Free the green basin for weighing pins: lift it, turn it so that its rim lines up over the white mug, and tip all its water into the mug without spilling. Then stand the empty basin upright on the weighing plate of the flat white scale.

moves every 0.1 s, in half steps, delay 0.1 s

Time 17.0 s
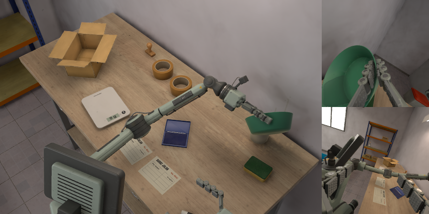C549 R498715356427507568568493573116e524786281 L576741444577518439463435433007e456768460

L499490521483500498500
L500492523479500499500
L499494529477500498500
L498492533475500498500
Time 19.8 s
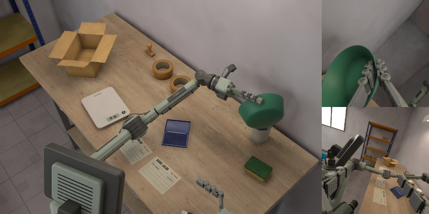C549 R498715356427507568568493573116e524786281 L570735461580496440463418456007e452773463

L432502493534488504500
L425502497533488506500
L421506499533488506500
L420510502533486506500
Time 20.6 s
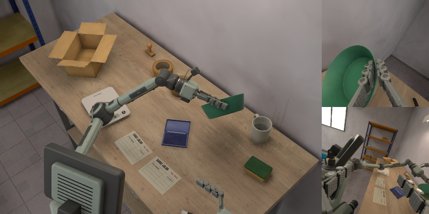C549 R498715356427507568568493573116e524786281 L536739461590530467486449415007e415772482

L414520520528484513500
L413520522528482513500
L412522527529482515500
L408522530527482518500
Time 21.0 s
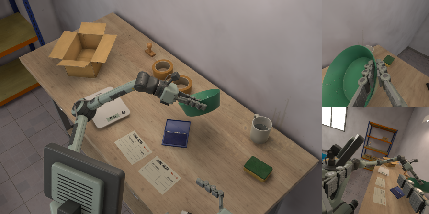C549 R498715356427507568568493573116e524786281 L517744466589543488503468405007e397768484

L405524533527480518500
L404524535525480516500
L404526537523480517500
L403526539521480519500
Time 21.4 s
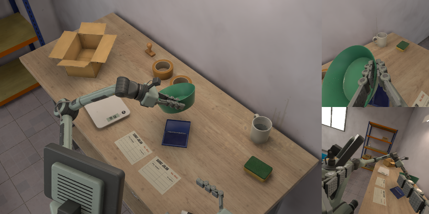C549 R498715356427507568568493573116e524786281 L496750473584554512521489403007e379765483

L403526541520478520500
L402526544519478518500
L404526543517480518500
L404528543515480519500
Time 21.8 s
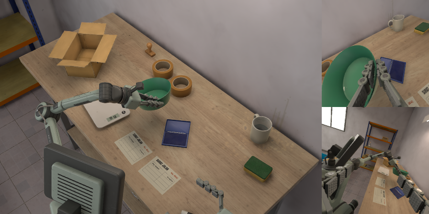C549 R498715356427507568568493573116e524786281 L474756482572561533537508407007e361763477

L404528543513480517500
L404528543510480516500e425494451
L404528543508482515500
L405530541507484513500
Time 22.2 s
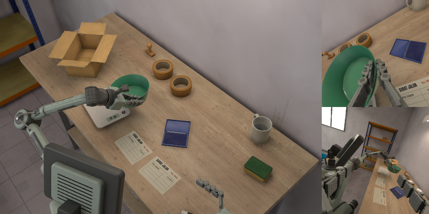C549 R498714356427507568568493573116e524786281 L453762491558565549548521415007e343761467

L405532539506488509500
L406534536503492505500
L409542532501496504500e437518415
L418550527
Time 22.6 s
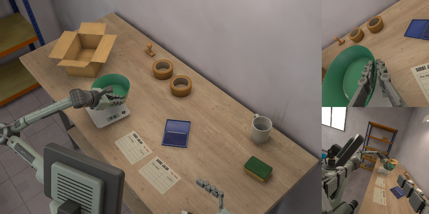C549 R498715356427507568568493573116e524786281 L432770500551566556553527420007e325760449

L443556519
L468554510
L486546503500498502500
L496534499
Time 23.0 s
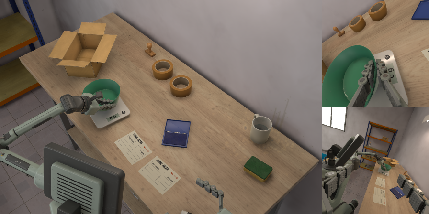C549 R498715356427507568568493573116e524786281 L420782504550566556554527420007e316765434

L498522499
L498512500
hold
hold
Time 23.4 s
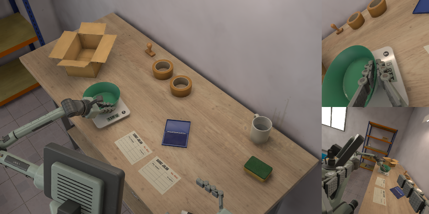C549 R498715356427507568568493573116e524786281 L420786503550566556554527420007e315765432

hold
hold
hold
L502502500500500500530
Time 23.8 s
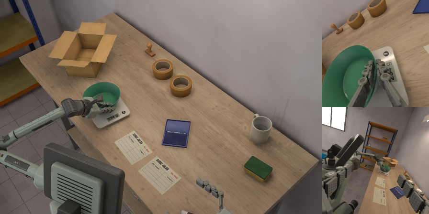C549 R498715356427507568568493573116e524786281 L420786503550566556554527420007e315765432

hold
hold
hold
hold
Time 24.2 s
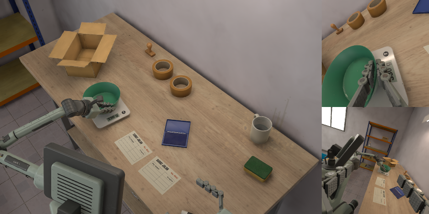C549 R498715356427507568568493573116e524786281 L420786503550566556554527420009e315765432

hold
hold
hold
L498496499500500500512
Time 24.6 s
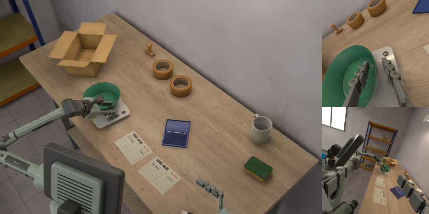C549 R498715356427507568568493573116e524786281 L420786503550566556554527420037e315765432

L494486493
L490472486500500500534e497508497
L483450473
L478432462500500500540
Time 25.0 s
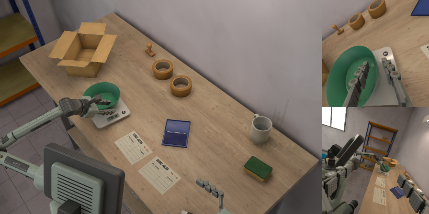C549 R498715356427507568568493573116e524786281 L419782501550566556554527420040e315766431

L475424457500500500540
L476428461500500500540e496500493
L482448471500500500540e504512509
L490470484500500500532e509522520
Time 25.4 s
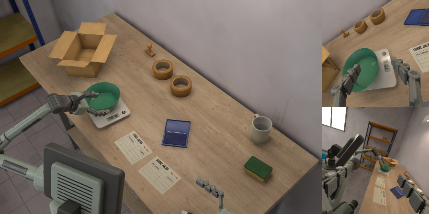C549 R498714356427507568568493573116e524786281 L413766492550566557554528420091e314766428

L496486493e508514516
Le504504507
hold
hold
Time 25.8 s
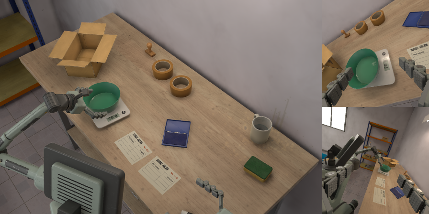C549 R498714356427507568568493573116e524786281 L412763491550566557554528420116e315769431

hold
hold
hold
hold
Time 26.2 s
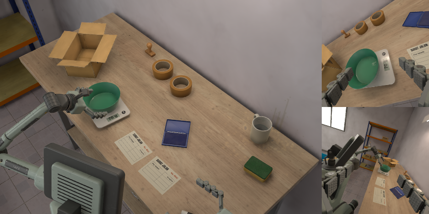C549 R498715356427507568568493573116e524786281 L412763491550566557554528420116e315769431

hold
hold
hold
hold
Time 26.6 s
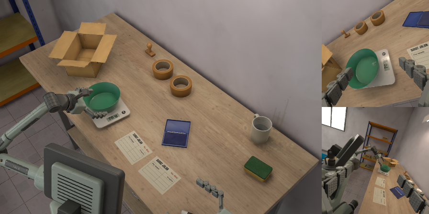C549 R498715356427507568568493573116e524786281 L412763491550566557554528420116e315769431

hold
hold
hold
hold
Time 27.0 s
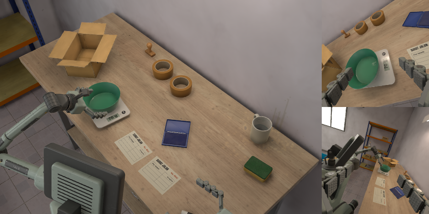C549 R498715356427507568568493573116e524786281 L412763491550566557554528420116e315769431

done
